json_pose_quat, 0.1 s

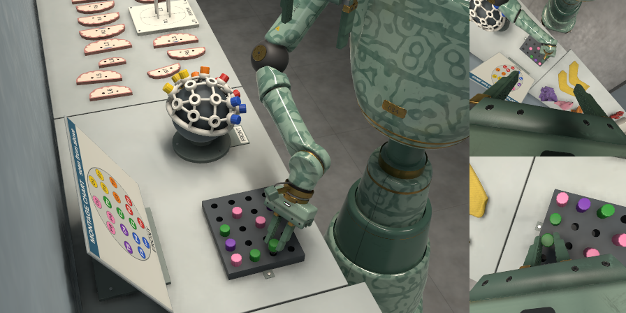R 458 -70 866, 50 0 -87, 0 -100 0, 23. L 405 -74 1413, 0 0 -100, 0 100 0, 110. Base. Camera 1180 427 1959, -55 -48 -69, -67 74 2
{"right": {"position": [0.458, -0.070, 0.866], "rotation": [0.003, -0.966, 0.000, -0.257], "gripper": 0.023}, "left": {"position": [0.405, -0.074, 1.413], "rotation": [0.000, 0.000, -1.000, 0.000], "gripper": 0.110}, "base": [0.000, 0.000, 0.000]}

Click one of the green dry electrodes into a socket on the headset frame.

{"right": {"position": [0.451, -0.077, 0.909], "rotation": [-0.003, -0.965, -0.001, -0.264], "gripper": 0.012}}
